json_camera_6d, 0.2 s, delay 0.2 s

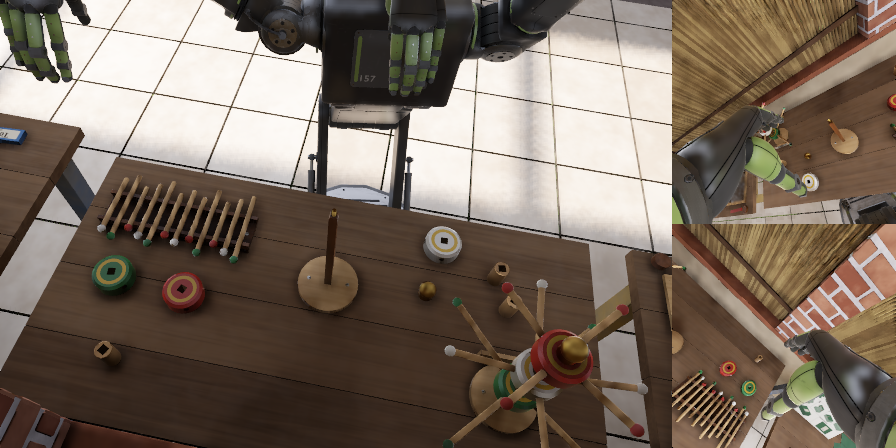R -365 -250 695, -5 52 85, 0 85 -52, 96, tips 15 -12 123, 21 106 124, 4 106 125, -13 107 122, -28 104 102. L 91 -249 761, -5 52 85, 0 -85 52, 96, tips 15 12 123, 21 -106 124, 4 -106 125, -13 -107 122, -28 -104 102. Base. Camera 1073, 5 -52 -85
{"right": {"position": [-0.365, -0.250, 0.695], "rotation": [0.999, 0.022, 0.043, 0.004, 0.853, -0.522], "gripper": 0.096, "thumb": [0.015, -0.012, 0.123], "index": [0.021, 0.106, 0.124], "middle": [0.004, 0.106, 0.125], "ring": [-0.013, 0.107, 0.122], "little": [-0.028, 0.104, 0.102]}, "left": {"position": [0.091, -0.249, 0.761], "rotation": [-0.999, -0.022, -0.045, -0.005, -0.853, 0.522], "gripper": 0.096, "thumb": [0.015, 0.012, 0.123], "index": [0.021, -0.106, 0.124], "middle": [0.004, -0.106, 0.125], "ring": [-0.013, -0.107, 0.122], "little": [-0.028, -0.104, 0.102]}, "base": [0.000, 0.000, 0.000]}

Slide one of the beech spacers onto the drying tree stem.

{"right": {"position": [-0.366, -0.250, 0.695], "rotation": [0.999, 0.022, 0.044, 0.004, 0.853, -0.522], "gripper": 0.096, "thumb": [0.015, -0.012, 0.123], "index": [0.021, 0.106, 0.124], "middle": [0.004, 0.106, 0.125], "ring": [-0.013, 0.107, 0.122], "little": [-0.028, 0.104, 0.102]}, "left": {"position": [0.090, -0.250, 0.761], "rotation": [-0.999, -0.022, -0.045, -0.005, -0.853, 0.522], "gripper": 0.096, "thumb": [0.015, 0.012, 0.123], "index": [0.021, -0.106, 0.124], "middle": [0.004, -0.106, 0.125], "ring": [-0.013, -0.107, 0.122], "little": [-0.028, -0.104, 0.102]}, "base": [0.009, -0.075, -0.017]}
